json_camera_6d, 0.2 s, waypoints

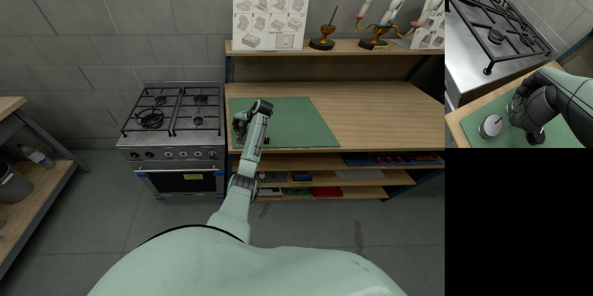R 100 -94 910, 1 64 77, -44 -68 58, 27, tips 19 32 148, 31 78 150, 8 77 149, -13 48 78. Base. Head -29 50. Camera 1531, 0 -64 -77
{"arm": {"position": [0.100, -0.094, 0.910], "rotation": [-0.896, 0.344, -0.280, -0.444, -0.685, 0.578], "gripper": 0.027, "thumb": [0.019, 0.032, 0.148], "index": [0.031, 0.078, 0.150], "middle": [0.008, 0.077, 0.149], "ring": [-0.013, 0.048, 0.078]}, "base": [0.000, 0.000, 0.000], "head": [-0.505, 0.874]}

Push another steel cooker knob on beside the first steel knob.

{"arm": {"position": [0.100, -0.100, 0.902], "rotation": [-0.900, 0.336, -0.278, -0.436, -0.693, 0.574], "gripper": 0.012, "thumb": [0.021, 0.047, 0.144], "index": [0.029, 0.071, 0.148], "middle": [0.008, 0.073, 0.147], "ring": [-0.013, 0.048, 0.074]}, "base": [0.001, 0.000, 0.001], "head": [-0.497, 0.874]}
